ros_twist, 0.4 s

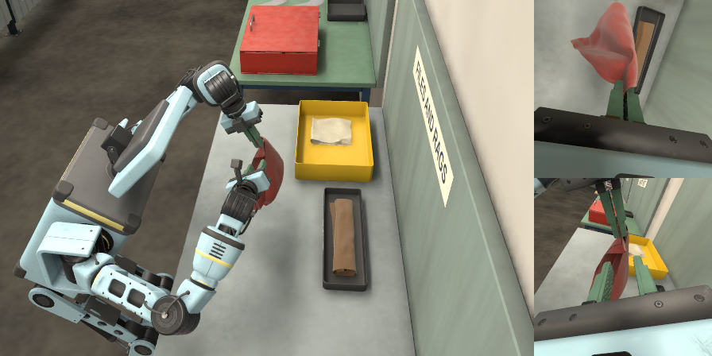R 545 0 322, 12 98 -16, 88 -3 47, 31. L 540 90 340, 46 0 -89, 89 -3 46, 3. Base. Camera 704 -1144 1276, -9 75 -65, 100 9 -3

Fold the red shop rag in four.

right_twist: {linear: {x: 0.010, y: 0.079, z: 0.002}, angular: {x: 0.00, y: 0.00, z: 0.00}}
right_gripper: {position: 0.024}
left_twist: {linear: {x: 0.000, y: 0.000, z: 0.000}, angular: {x: 0.00, y: 0.00, z: 0.00}}
left_gripper: {position: 0.000}
cmd_vel: {linear: {x: 0.000, y: 0.000}, angular: {z: 0.000}}
